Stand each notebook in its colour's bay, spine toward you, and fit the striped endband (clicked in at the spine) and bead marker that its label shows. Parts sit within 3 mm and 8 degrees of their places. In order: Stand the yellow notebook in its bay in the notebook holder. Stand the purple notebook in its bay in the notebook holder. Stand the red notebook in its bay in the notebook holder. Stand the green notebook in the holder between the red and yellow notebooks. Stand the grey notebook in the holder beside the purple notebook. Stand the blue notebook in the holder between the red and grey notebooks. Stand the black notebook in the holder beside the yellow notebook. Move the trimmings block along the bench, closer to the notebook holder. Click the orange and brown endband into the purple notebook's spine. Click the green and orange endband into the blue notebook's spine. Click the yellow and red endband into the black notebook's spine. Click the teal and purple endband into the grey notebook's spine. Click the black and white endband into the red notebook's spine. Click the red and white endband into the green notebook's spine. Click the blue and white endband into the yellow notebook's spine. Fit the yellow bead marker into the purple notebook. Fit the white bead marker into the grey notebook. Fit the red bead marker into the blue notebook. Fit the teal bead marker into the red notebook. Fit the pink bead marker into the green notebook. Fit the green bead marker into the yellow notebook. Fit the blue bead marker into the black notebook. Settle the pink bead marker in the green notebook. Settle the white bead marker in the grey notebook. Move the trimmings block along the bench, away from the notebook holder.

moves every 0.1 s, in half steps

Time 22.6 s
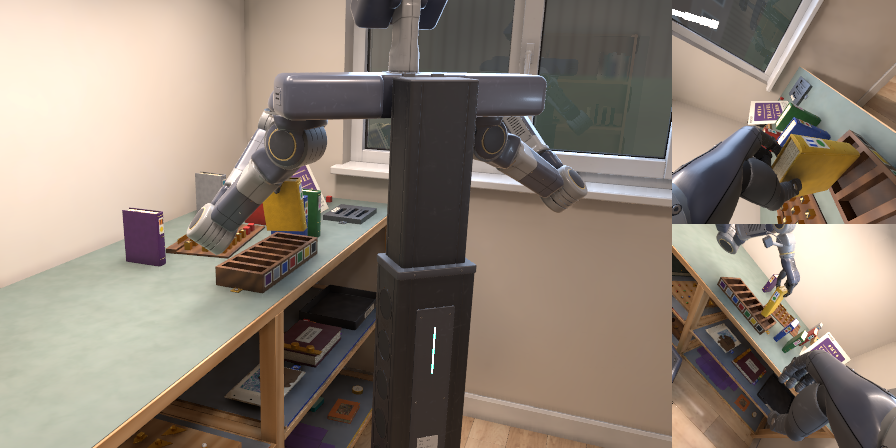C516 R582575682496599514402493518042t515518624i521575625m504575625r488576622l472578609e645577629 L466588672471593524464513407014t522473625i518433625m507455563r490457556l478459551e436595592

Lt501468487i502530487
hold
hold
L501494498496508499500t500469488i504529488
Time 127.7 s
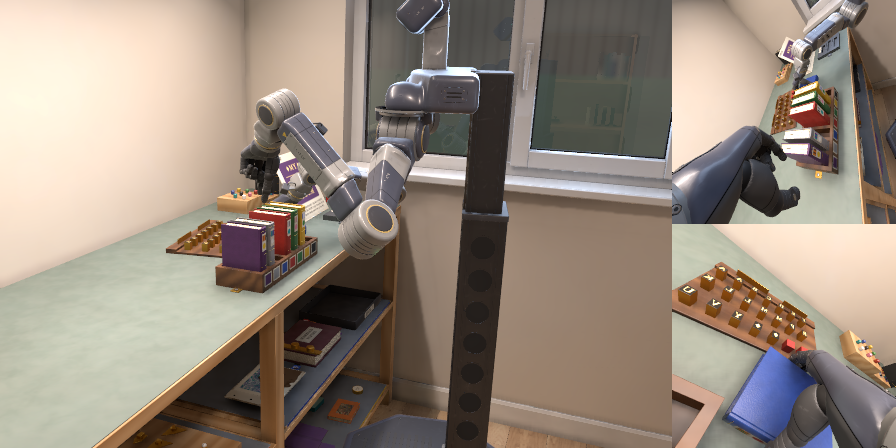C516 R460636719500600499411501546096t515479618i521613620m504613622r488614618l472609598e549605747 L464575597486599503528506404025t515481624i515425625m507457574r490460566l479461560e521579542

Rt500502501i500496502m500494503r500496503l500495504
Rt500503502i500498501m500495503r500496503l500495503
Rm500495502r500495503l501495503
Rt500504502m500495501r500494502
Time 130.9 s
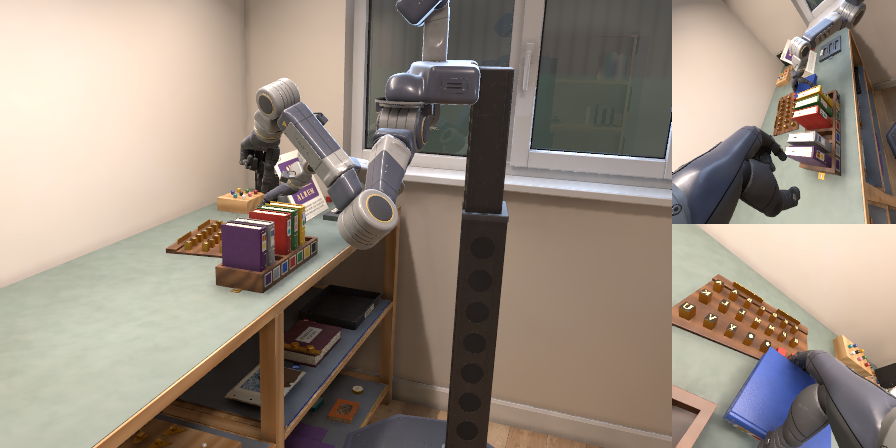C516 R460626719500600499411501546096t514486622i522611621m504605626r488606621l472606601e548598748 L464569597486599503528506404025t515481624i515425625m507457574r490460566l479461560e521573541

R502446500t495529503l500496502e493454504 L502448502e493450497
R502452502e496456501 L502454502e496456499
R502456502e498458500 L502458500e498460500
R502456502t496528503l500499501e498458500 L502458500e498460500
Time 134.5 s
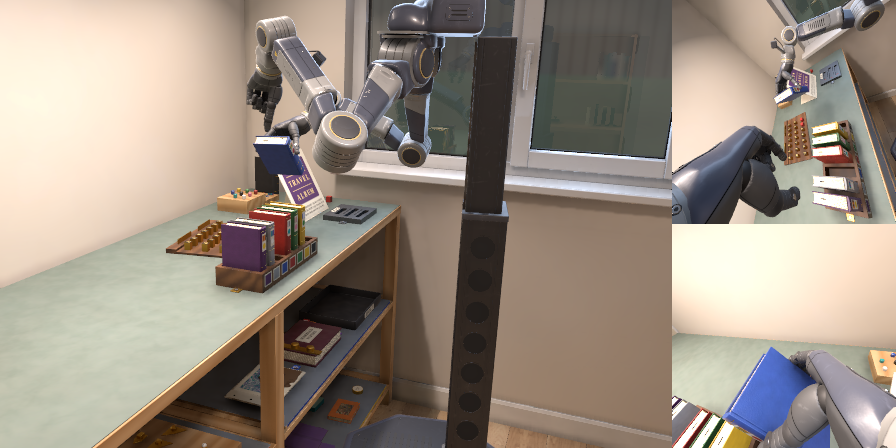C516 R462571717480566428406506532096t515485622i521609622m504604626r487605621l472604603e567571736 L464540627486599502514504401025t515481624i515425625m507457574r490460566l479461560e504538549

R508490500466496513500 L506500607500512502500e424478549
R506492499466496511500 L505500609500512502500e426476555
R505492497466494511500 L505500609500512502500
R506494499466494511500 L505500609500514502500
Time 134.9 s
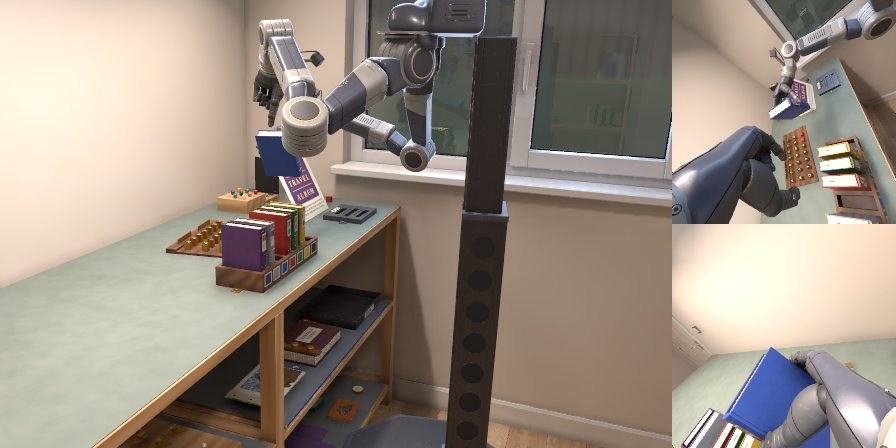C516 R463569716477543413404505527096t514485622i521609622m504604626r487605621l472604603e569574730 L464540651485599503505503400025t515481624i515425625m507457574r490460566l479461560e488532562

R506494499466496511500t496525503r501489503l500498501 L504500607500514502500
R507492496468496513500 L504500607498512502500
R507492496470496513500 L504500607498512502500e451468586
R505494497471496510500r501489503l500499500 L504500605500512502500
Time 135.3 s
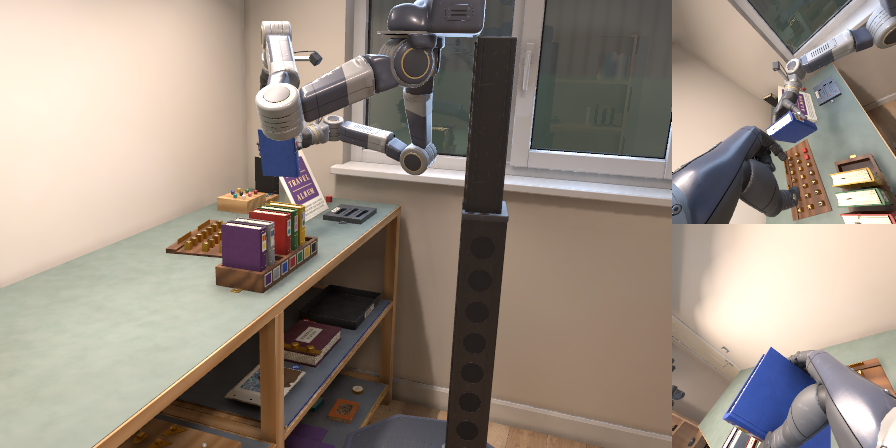C516 R463567716477519404403502523096t514485622i521609622m504604626r487605622l472604602e569575725 L464540675485599503495502400025t515481624i515425625m507457574r490460566l479461560e475526581

R505496495473496510500 L504500605500512502500
R505496495477496507500t497525503l501500500 L504500607500512502500
R503496497485498505500r501489503l500501500 L504500605500512502500e483472594
R503496497 L503500602500512502500
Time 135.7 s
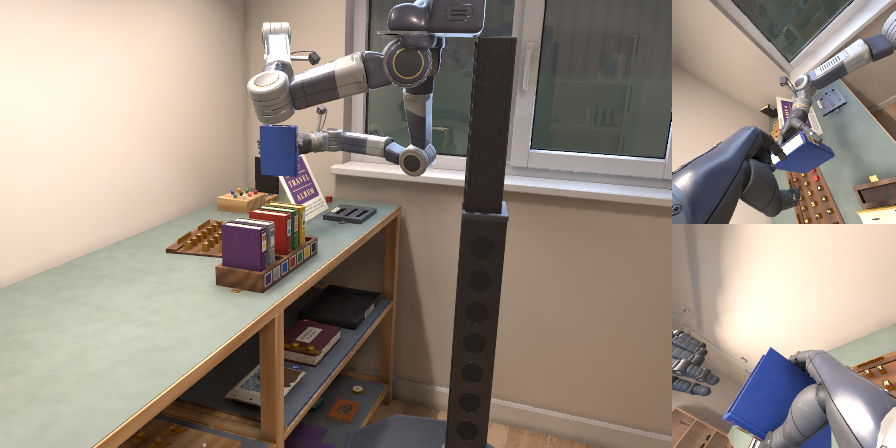C516 R464566715479501402402500521096t514485622i521609622m504605626r488606622l472606601e568576722 L465541699484599503485501401025t515481624i515425625m507457574r490460566l479461560e470521601

R503496497498500500500l500498501 L504500587500510502500
Rt498524503l500496502 L503500565500508502500
L502498538500506502500
Ri499481505l500499501 L501498512
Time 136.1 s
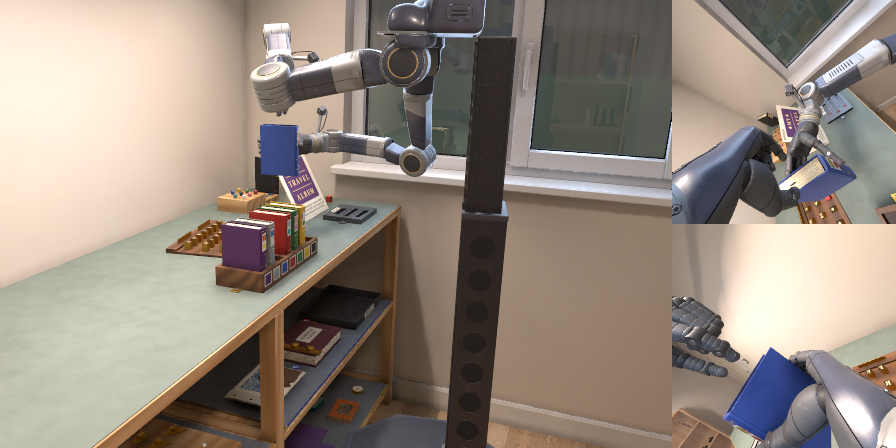C516 R464566716479500402402500521096t515485622i521609622m504604626r488606622l472604602e568576722 L465541715483599503479500402025t515481624i515425625m507457574r490460566l479461560e470517616

Rl499500500
hold
Ri500480505l500497502
Rl500496502
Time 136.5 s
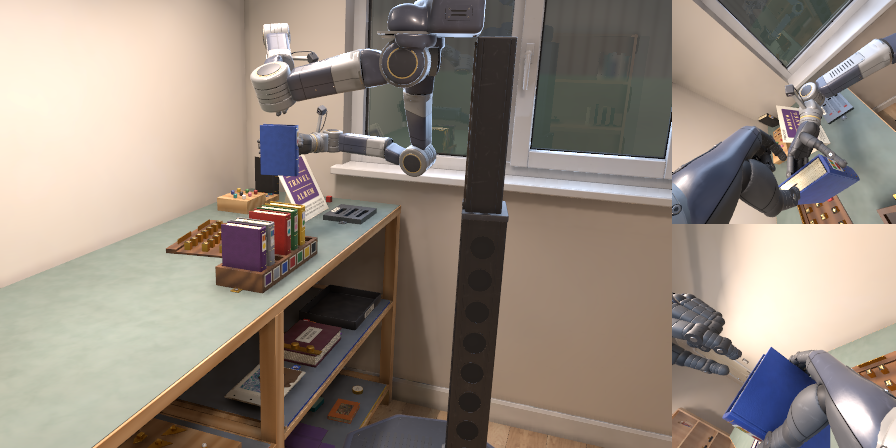C516 R464566715479500402402500521096t515485622i521609622m504604626r487606622l472603603e568576722 L465541715483599504479500402025t515481624i515425625m507457574r490460566l479461560e470517616

R503498497
R503496495l500498501 L503498495
R503496493t497525503r501490502l500501500
hold
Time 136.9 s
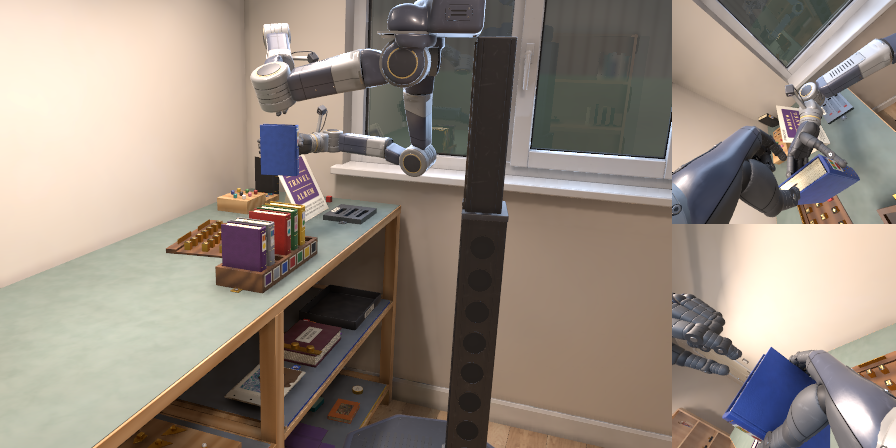C516 R464566715479500402402500521096t515485622i521609622m504604626r487606622l472604602e568576722 L465541715483599504479500402025t515481624i515425625m507457574r490460566l479461560e470517616

hold
Rl500497502
hold
hold
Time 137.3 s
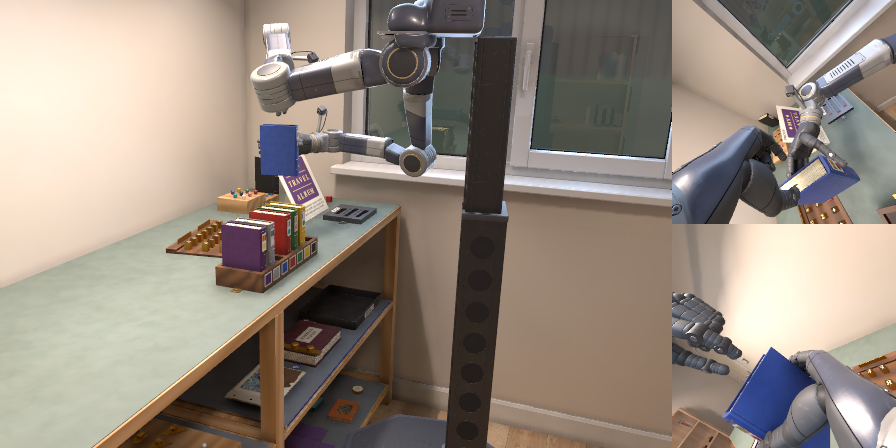C516 R464566715479500402402500521096t515485622i521609622m504604626r487605622l472603603e568576722 L465541715483599504479500402025t515481624i515425625m507457574r490460566l479461560e470517616

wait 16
L496516493
Rt496525503i501480505m501486500r501489503 L494532489500502500500
L494536491
L494532493
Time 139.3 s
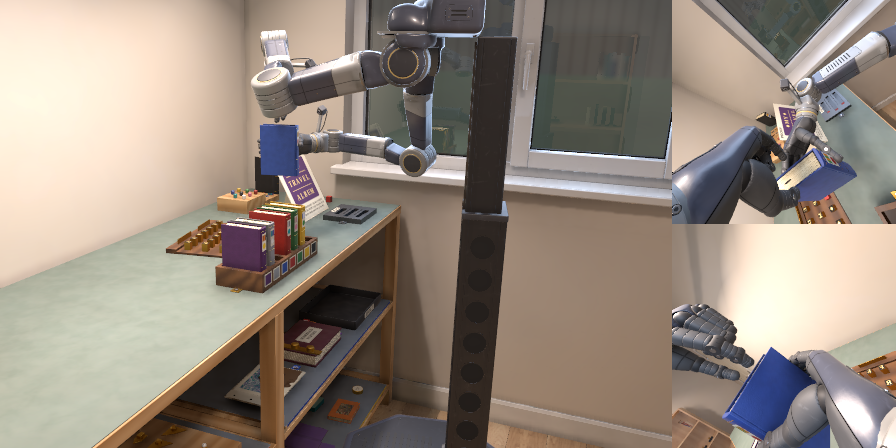C516 R464566715479500402402500521096t515485622i521609622m504604626r487606622l472603603e568576722 L463547714483599504478500402025t515481624i515425625m507457574r490460566l479461560e470521614

L499528494
L503522497e501506496
L503514497
L503504497
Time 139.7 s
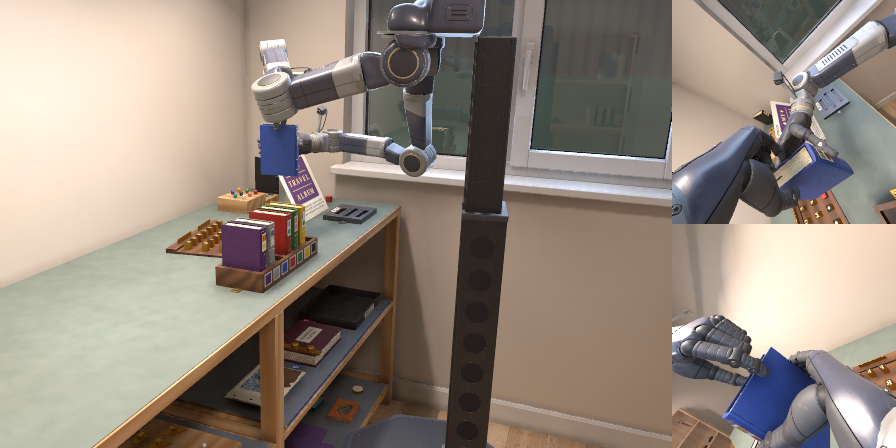C516 R464566715479500402402500521096t515485622i521609622m504604626r487606622l472603603e568576722 L463552713483599504478500402025t515481624i515425625m507457574r490460566l479461560e471523613

hold
Lt500495500i500504500
Li500505500
Lt500495500i500505500
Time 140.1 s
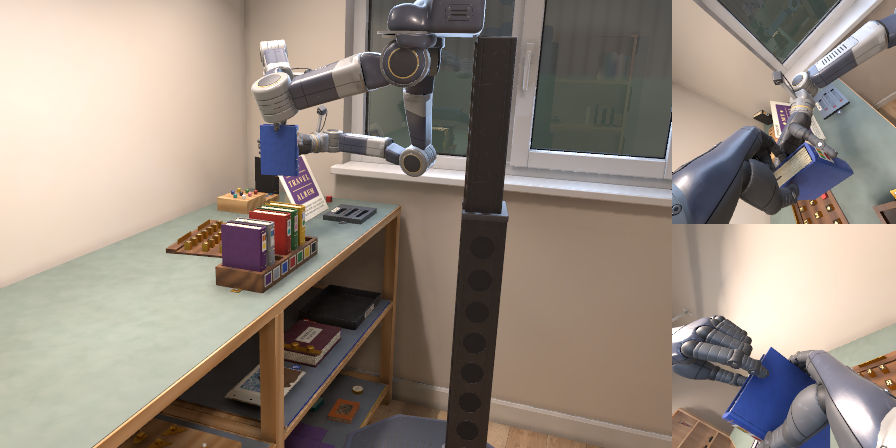C516 R464566715479500402402500521096t515485622i521609622m504604626r487606622l472603603e568576722 L463552713483599504478500402019t515477624i515429625m507457574r490460566l479461560e471523613

Lt500496500i500505500
Rl500499501 Lt500496500i500505500
Lt500496500i500502500
Lt501490497i501511497m500500499r500500499l500500499
Lt502478493i503522492m500500497r500500497l501500497
Lt503469488i505531487
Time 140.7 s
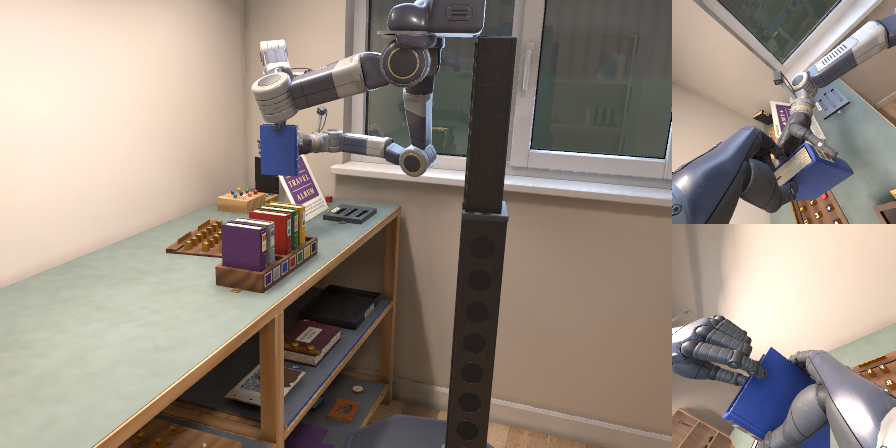C516 R464566715479500402402500521096t515485622i521609622m504604626r487606622l472603603e568576722 L463552713483599504478500402014t515474624i515433625m507457573r490460565l479461559e471523613

Lm500500497r500500497
Lt503469489i505530488m500500497r500500497l501499497
Lm500500497
Lm500500497r500500497
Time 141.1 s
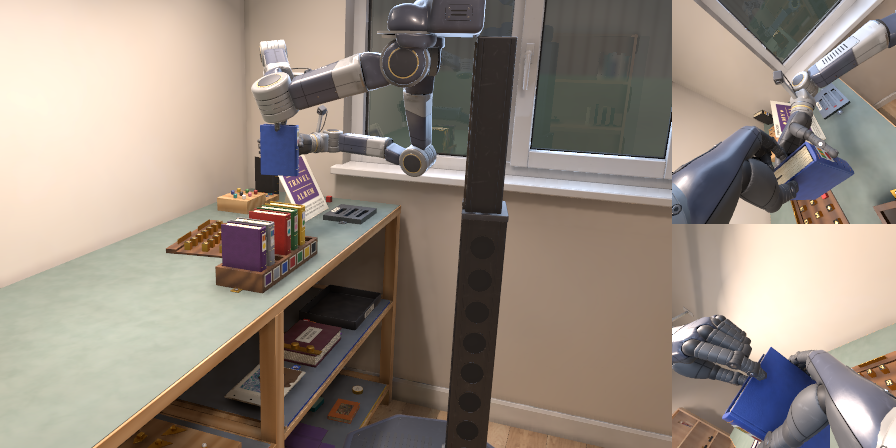C516 R464566715479500402402500521096t515485622i521609622m504604626r487606622l472603603e568576722 L463552713483599504478500402013t517473624i519433625m507456569r490460561l479460555e471523613

Rt496519504i500485505m501489501r500492502 Lm500500497r500499497l500500498
Rt499506502i500495502m500496501r500497501l500499500
R503498497500498500500t501500500i500501500m500501500r500501500l500501500 Li501531487m500500497r500499497l500500498
R503498497t501500500i500502498m500503499r500503499l500502499
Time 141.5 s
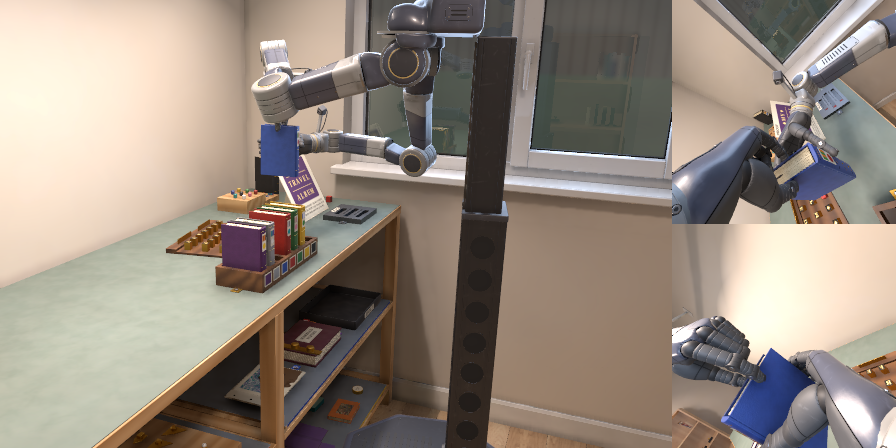C516 R464566715479500402402500521096t514483621i521610622m504604626r487606623l472603603e568576722 L463552713483599504478500402013t516473624i520433625m507456565r490459558l479460553e471523613

Rt501499500i500504497m500505498r500505498l500504497
Rt501497499i500504497m500505498r500505497l500504497 Lm500499498r500499499l500499499
Rt501492495i500513491m500511493r500512492l500510492
Rt502489493i500514491m500513492r500509493l499514489 Lt506470488
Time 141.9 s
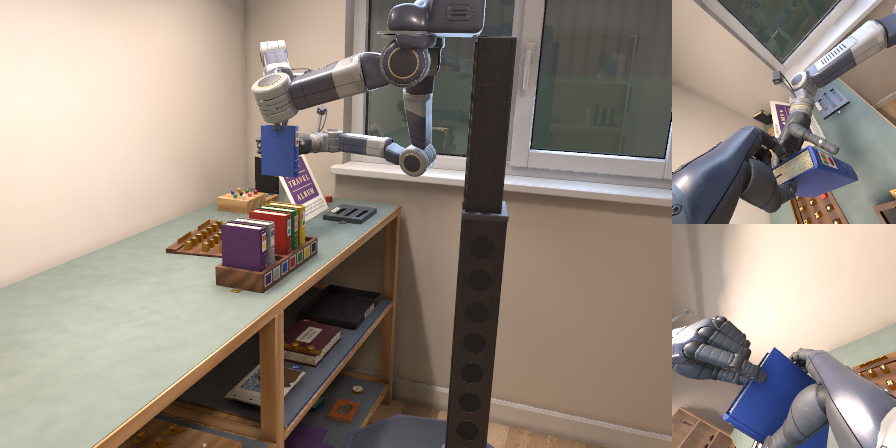C516 R464565715480500402402500520096t516477619i521618616m504613621r487615617l473608600e568576722 L463552713483599504478500402014t514473624i520433625m507456563r490458557l478459552e471523613

Rt499492494i500509494r500507495 Lm500499499r499499499l500499499
Rt496497497i500501500r500505497
R502498502t499500499i500496503
R506498519m500501499
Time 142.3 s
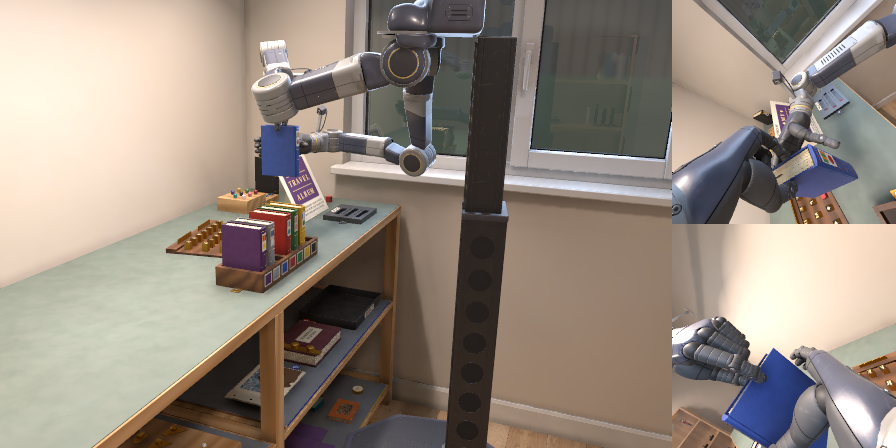C516 R464565716480500402402500520096t514472614i521622614m504621616r487621613l472617593e568576722 L463552713483599504478500402014t515473624i520433625m507455562r490457556l478458551e471523613

R512498538e503492532 Lt506470488
R517498562e502488547
R520500575504498501500e499482555
R523496562513494505500e496480556
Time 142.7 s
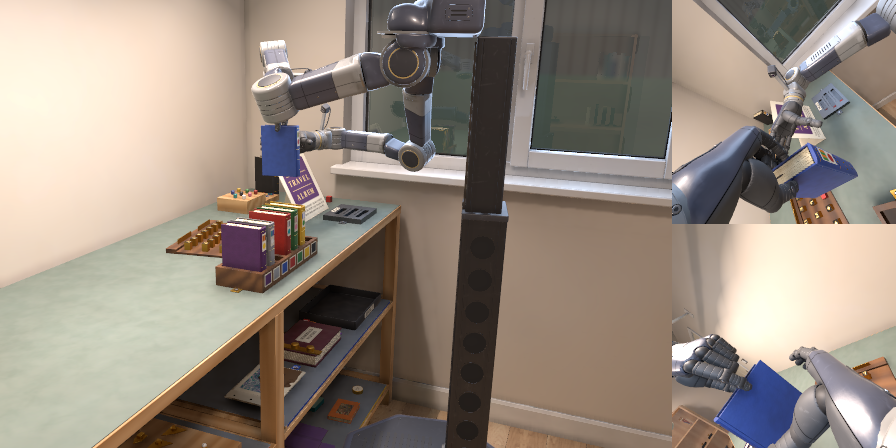C516 R467566730481502402402499519096t515472614i521621615m504622616r487622613l472617592e568573731 L463552713483599504478500402014t517473624i520433625m507455562r490457556l478458551e471523613

R525494542525488511500
R523496524531486512500
R521496510533486511500 Lt506469488i501531487r500499500
R519496504533486513500
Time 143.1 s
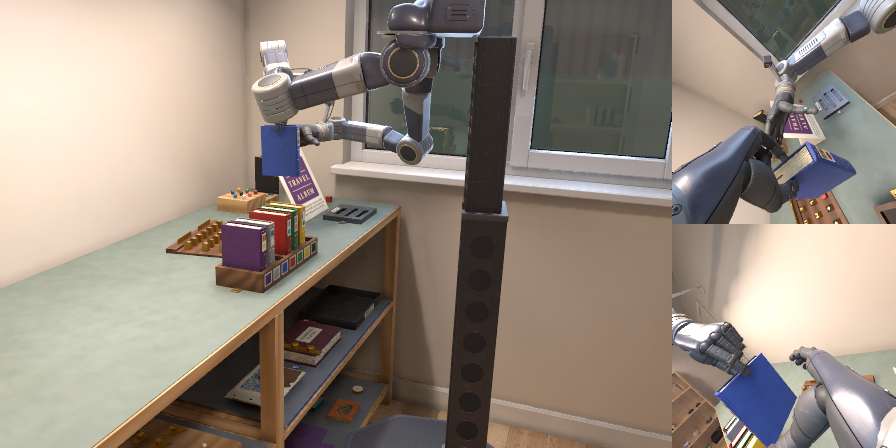C516 R472566735490524403401487507096t515472614i521621615m504622616r487622613l472617592e568569740 L463552713483599504478500402014t519473624i515433625m507455562r490457556l478458551e471523613

R519494504532486514500
R519494504531486512500 Lt501469488i506529488
R517494503533484511500
R519496502533484511500 Lt498469488
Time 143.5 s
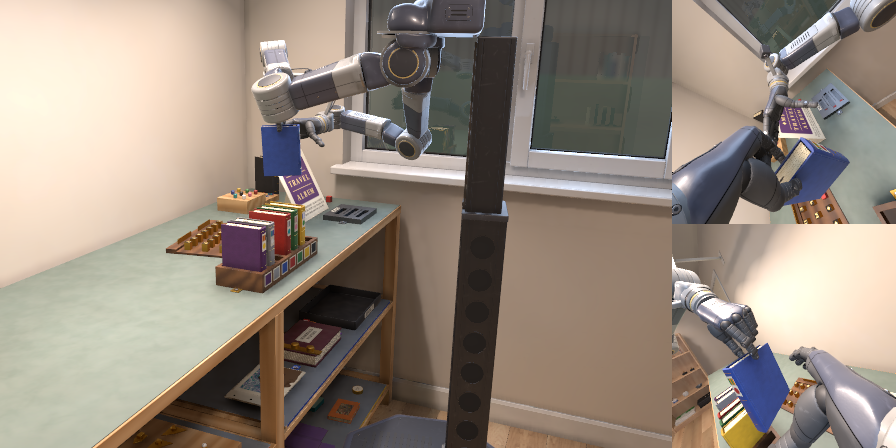C516 R476566737497546411403478492096t515472614i521621615m504622616r487622613l472617592e567566746 L463552713483599504478500402014t522473624i515433625m507455562r490457556l478458551e471523613

R518496500531486512500e503482526
R518496500532486514500
R519496502532486514500
R518494500531486512500 Lt498470488i506530488
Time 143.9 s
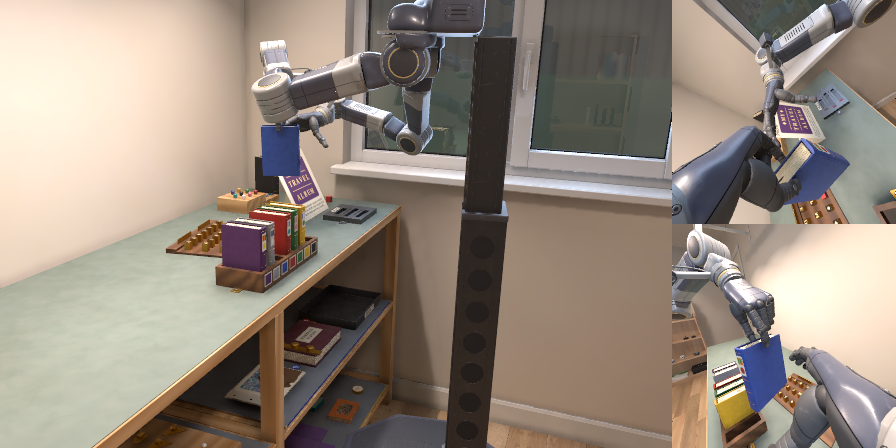C516 R480566738500566425407472475096t515472614i521621615m504622616r487622613l472617592e568563750 L463552713483599504478500402014t521473624i515433625m507455562r490457556l478458551e471523613

R518496500533484511500
R518496500533484511500
R518496500531486512500 Lt498470488
R518496500532486514500
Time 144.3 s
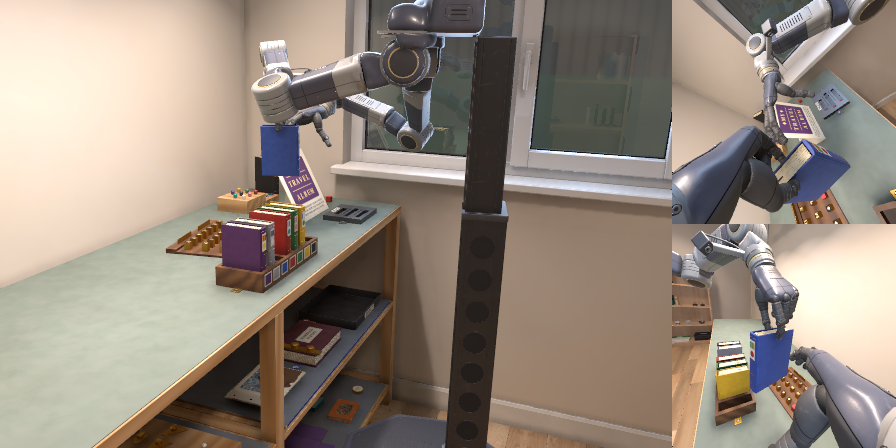C516 R483566740501582443413472458096t515472614i521621615m504622616r487622613l472617592e569561753 L463552713483599504478500402014t519473624i515433625m507455562r490457556l478458551e471523613

R520496500532486514500
R520498498533486511500e511488514
R520498498533484511500 Lt499470488i506531487
R520498500531484512500
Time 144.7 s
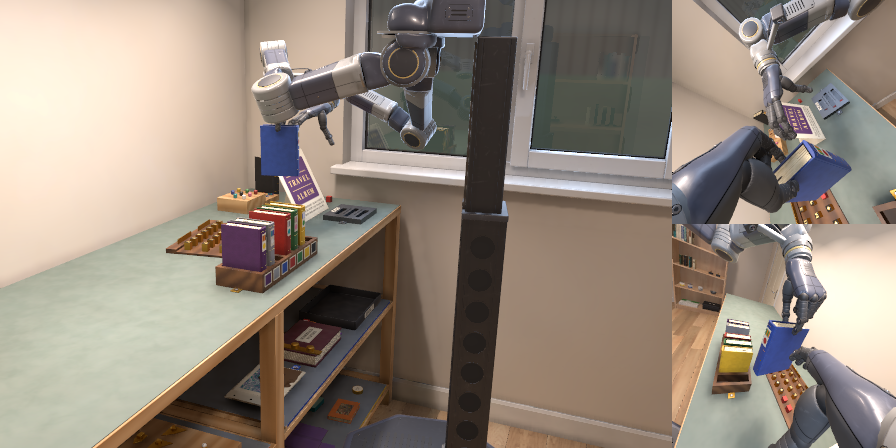C516 R487567741498594465422477442096t515472614i521621615m504622616r487622613l472617592e572559755 L463552713483599504478500402014t517473624i515433625m507455562r490457556l478458551e471523613

R520498500531486512500
R522498499531486512500
R522498499531486512500
R523500501531486512500
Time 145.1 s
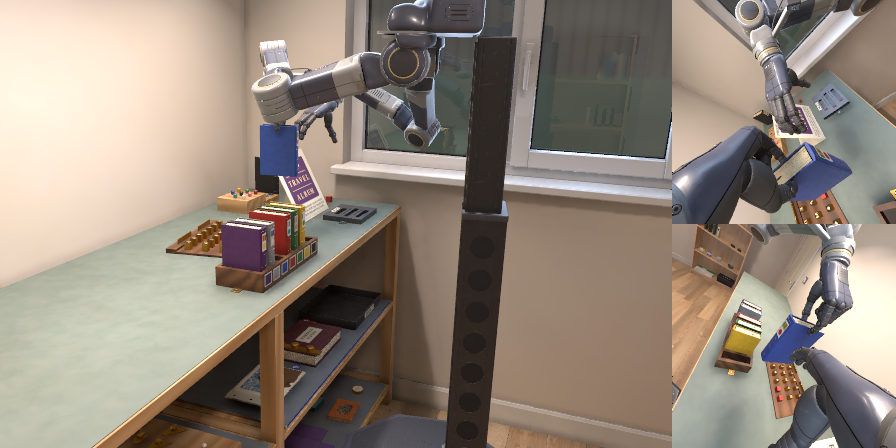C516 R491567743492599488430486430096t515472614i521621615m504622616r487622613l472617592e575559755 L463552713483599504478500402014t515473624i515433625m507455562r490457556l478458551e471523613

R522500499529486512500
R518500498524488509500
R514498499518492506500
hold
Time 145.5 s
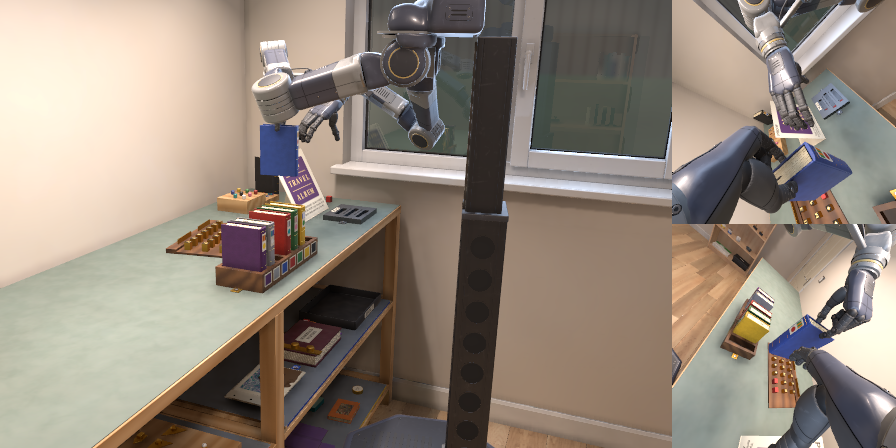C516 R494567744486599503436493423096t515472614i521621615m504622616r487622613l472617592e578560753 L463552713483599504478500402014t515473624i515433625m507455562r490457556l478458551e471523613

hold
R502500498500500500500
hold
hold
hold
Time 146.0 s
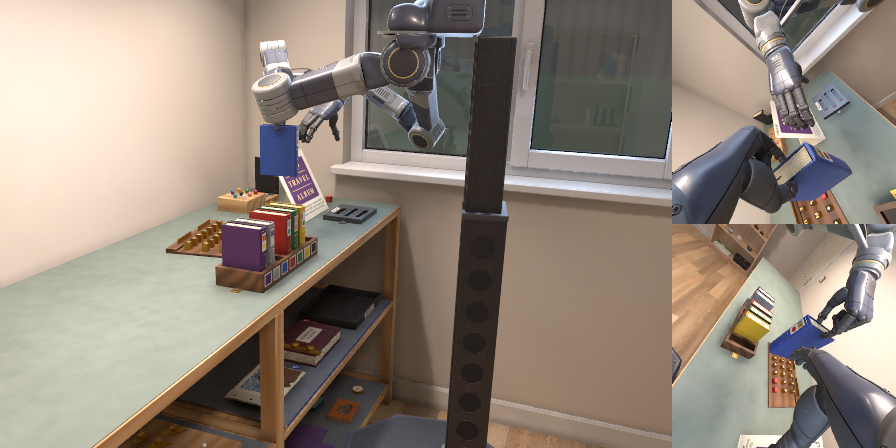C516 R494567744486599503436493423096t515472614i521621615m504622616r487622613l472617592e578560753 L463552713483599504478500402014t515473624i515433625m507455562r490457556l478458551e471523613

Re499498513 L501494496e499502504
Le497504507
R503496497e493506516 Lt501470488e497506505
Re491510516 Le497508507
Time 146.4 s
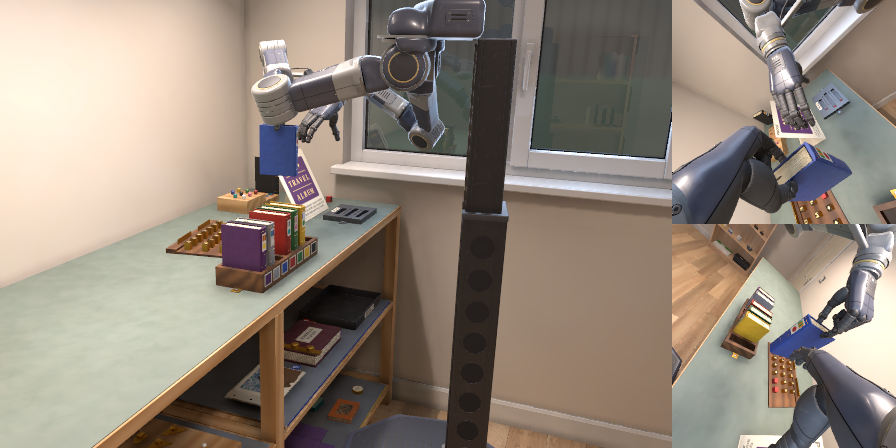C516 R494567744486599503436493423096t515472614i521621615m504622616r487622613l472617592e578561755 L463552713483599504478500402014t515473624i515433625m507455562r490457556l478458551e471524613

Re490512521 Le497512507
Re488512523 L503494497e495512507
Re487512525 Le496512509
Re487514525 Le496514509
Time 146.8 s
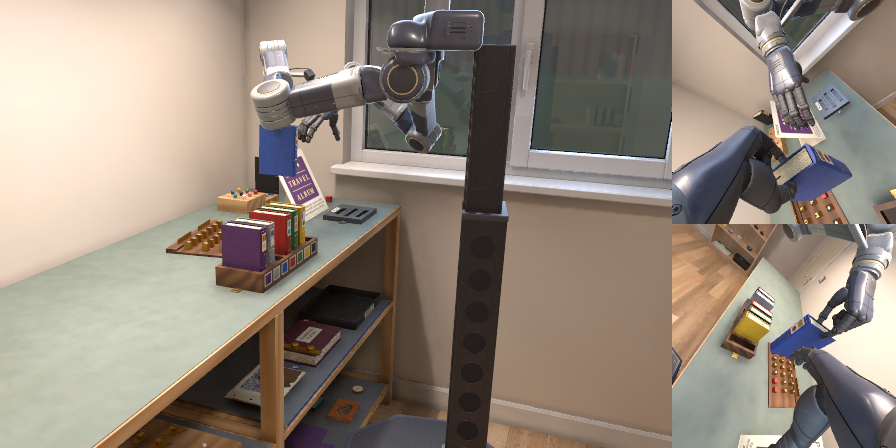C516 R494567744486599503436493423096t515472614i521621615m504622616r487622613l472617592e576564760 L463552713483599504478500402014t514473624i515433625m507455562r490457556l478458551e470527614

Re485514526 Le496516509
Re485514526 Le498516509
Re485514526 Le498516511
Re483514524 Le498516511
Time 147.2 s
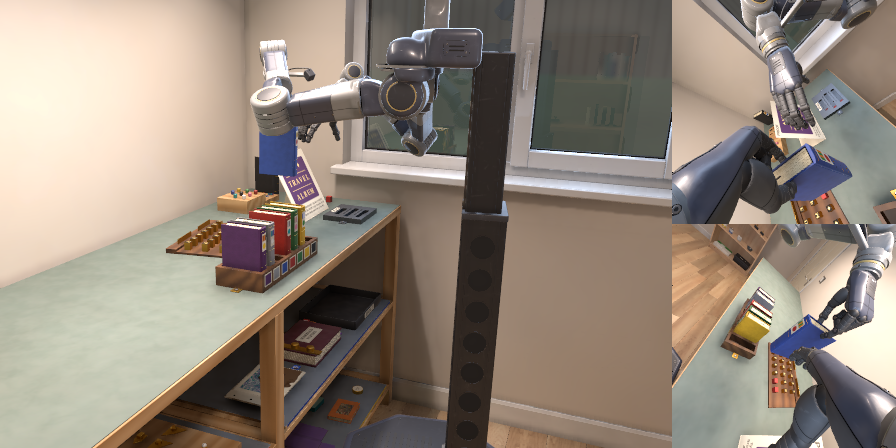C516 R494567744486599503436493423096t515472614i521621615m504622616r487622613l472617592e574567765 L463552713483599504478500402014t514473624i515433625m507455562r490457556l478458551e469531616

Re483512524 Le498516511
Re485512524 Le498514511
Re484512522 Le500514510
Re486510519 Le500514510
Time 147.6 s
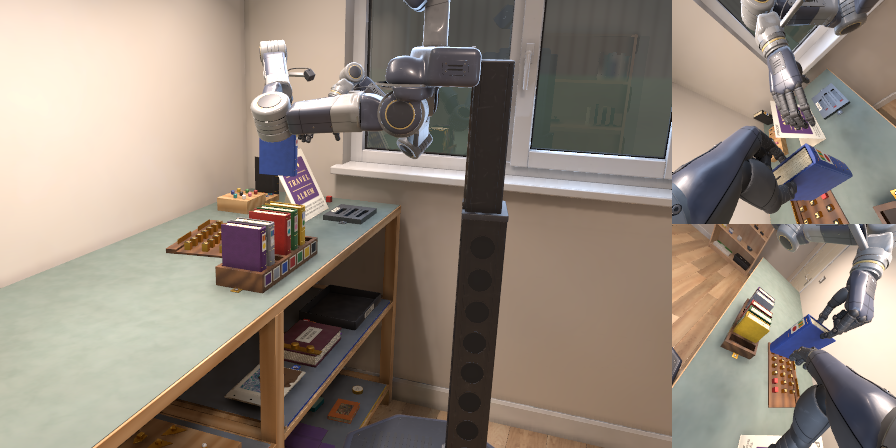C516 R494567744486599503436493423096t515472614i521621615m504622616r487622613l472617592e571570770 L463552713483599504478500402014t514473624i515433625m507455562r490457556l478458551e469535618

Re487508517 Le500512510
R502500498e487508515 L503498495e502512510
Re488508511 Le502510508
Re490506508 L502498498e502508508
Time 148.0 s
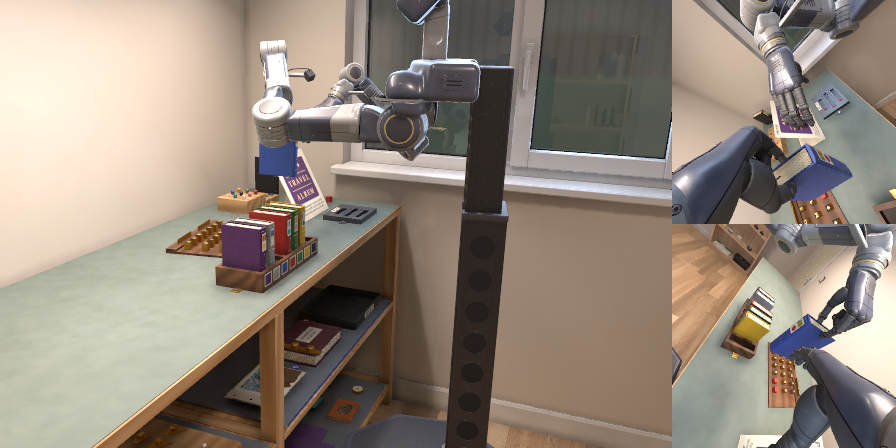C516 R494567744486599503436493423096t515472614i521621615m504622616r487622613l472617592e568572773 L463552713483599504478500402014t514473624i515433625m507455562r490457556l478458551e469538619

Re493504508 Le502506508
hold
R502500498
L503496495500500500500
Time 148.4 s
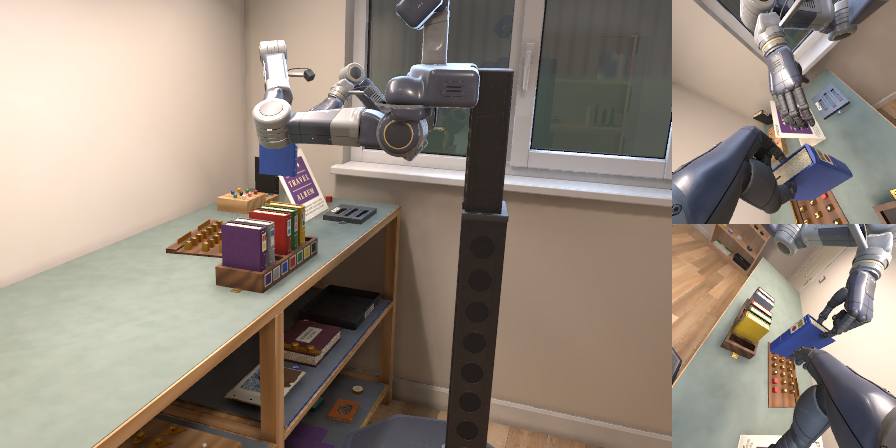C516 R494567744486599503436493423096t515472614i521621615m504622616r487622613l472617592e568572774 L463552713483599504478500402014t514473624i515433625m507455562r490457556l478458551e469539620

L503498495
hold
hold
L501498494
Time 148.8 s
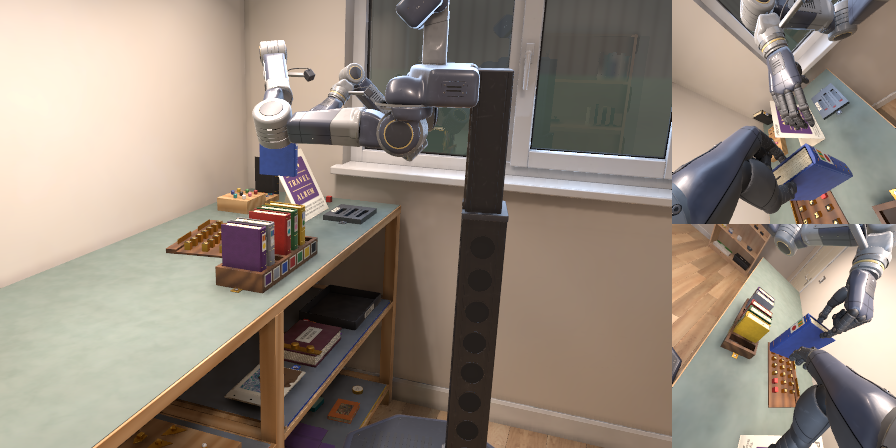C516 R494567744486599503436493423096t515472614i521621615m504622616r487622613l472617592e568572774 L463552713484599504478500402014t514473624i515433625m507455562r490457556l478458551e469539620

L499498474502502498500
L497496447t504469488
L494496422502502498500
L490496404503504495500
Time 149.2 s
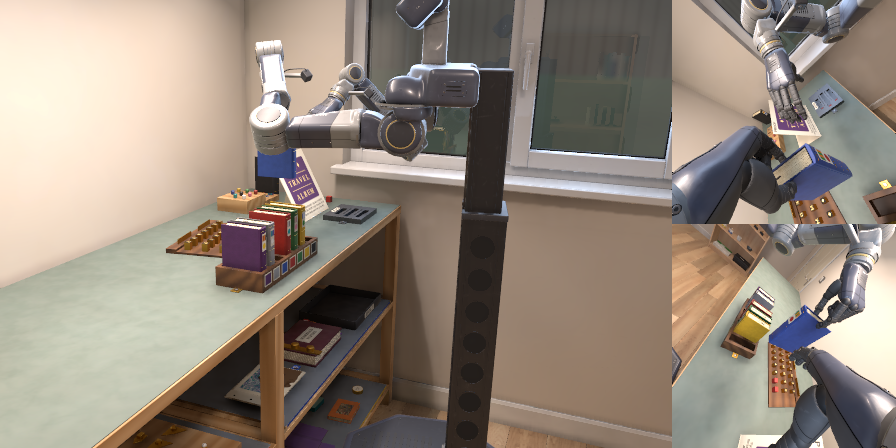C516 R494567744486599503436493423096t515472614i521621615m504622616r487622613l472617592e568573774 L462552704485599505477501403014t514473624i515433625m507455562r490457556l478458551e468542612

R503498495 L488498396503506493500e498528423
L488498394503506493500e503528420
L490498394503504493500e508526423
L490496394503504493500e513524426
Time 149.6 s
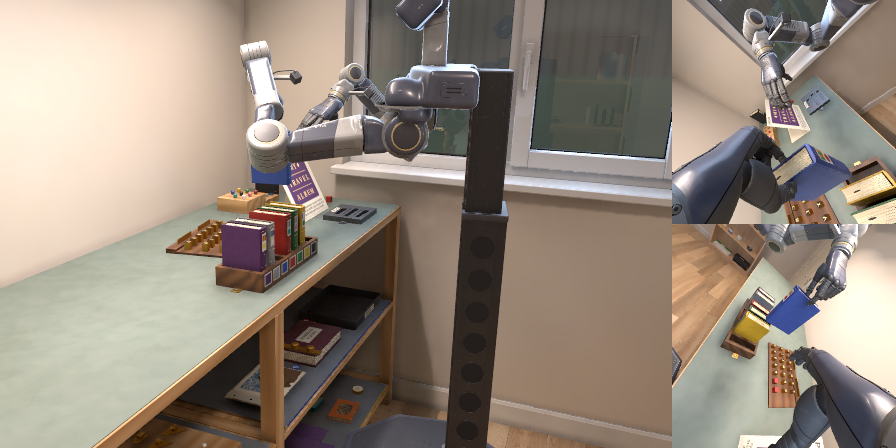C516 R494567744486599503436493423096t515472614i521621615m504622616r487622613l472617592e568573774 L459552681490599508473505404014t514473624i515433625m507455562r490457556l478458551e468549594

L490498394503506493500
L488498394503506493500
L488498394503506493500
L488504396501504494500e525520444
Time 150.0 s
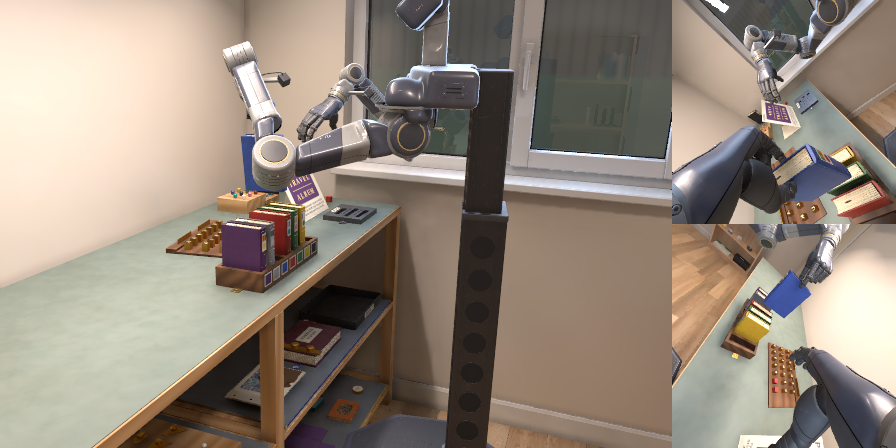C516 R494567744486599503436493423096t515472614i521621615m504622616r487622613l472617592e568573774 L456552659495599511470509405014t514473624i515433625m507455562r490457556l478458551e473556579

L490522404501504494500e533518434
L492544416501504496500e539522432
L496570442501504496500e539544453
L498590470e534560478
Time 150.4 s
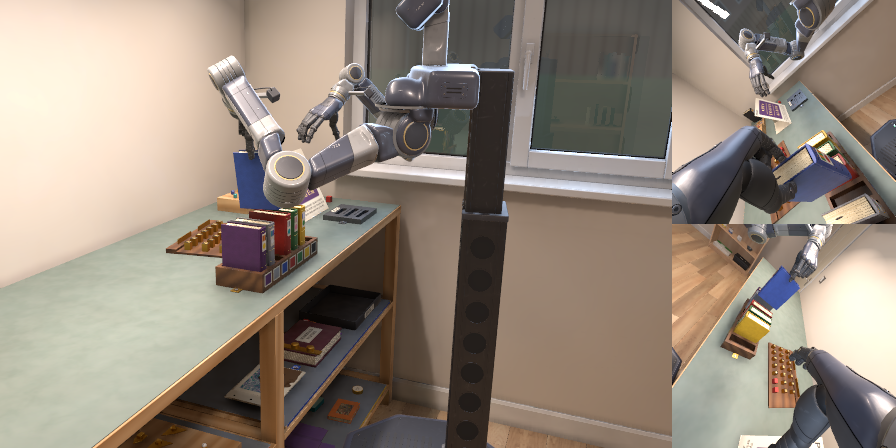C516 R494567743486599503436493423096t515472614i521621615m504622616r487622613l472617592e568573774 L454562641498599513468512406014t514473624i515433625m507455562r490457556l478458551e481562566

L500596490e533562491
L502590498e532556495
L502572500e524542499
L504548499
